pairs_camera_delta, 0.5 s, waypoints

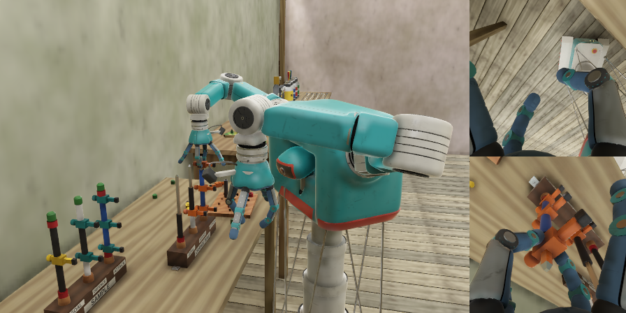R -118 24 1554, 4 96 27, -27 27 -92, 17, tips 0 -14 123, 80 0 119, 0 16 123, -85 0 118. L 35 127 860, 2 96 28, -92 -9 38, 30, tips 0 22 123, 96 0 109, 0 -22 123, -96 0 108. Base. Camera 728, -2 -96 -28

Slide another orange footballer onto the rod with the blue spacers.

R: position x=+0 y=+8 z=+2 rotation rx=+0.0 ry=+0.0 rz=+0.1 grip=-15 thumb thumb_x=+0 thumb_y=+4 thumb_z=-2 index index_x=+1 index_y=+0 index_z=-1 middle middle_x=+0 middle_y=-6 middle_z=-3 ring ring_x=-4 ring_y=+0 ring_z=-3 | L: position x=+0 y=+0 z=+0 grip=+1 thumb thumb_x=+0 thumb_y=+0 thumb_z=+0 index index_x=+0 index_y=+0 index_z=+0 middle middle_x=+0 middle_y=+0 middle_z=+0 ring ring_x=+0 ring_y=+0 ring_z=+0 | base forward=+0 left=+0 turn_left=+0.0
